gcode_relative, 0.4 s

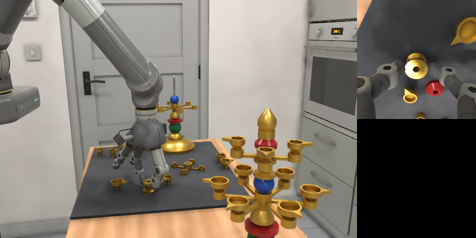R 567 -214 45, 0 0 -100, -62 78 0, 33, tips 0 -29 176, 30 124 157, 0 27 178, -30 124 158. Base. Camera 616 -1077 438, 4 97 -25, 100 -5 -2

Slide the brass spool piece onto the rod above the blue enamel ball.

G91 G1 X-0.5 Y1.8 Z8.5 A0.0 B0.0 C-0.5 S15.6
M100 (thumb) 0.0 5.7 -2.4
M100 (index) 0.0 -12.3 9.4
M100 (middle) 0.0 -9.6 -3.5
M100 (ring) 0.0 -10.8 9.0
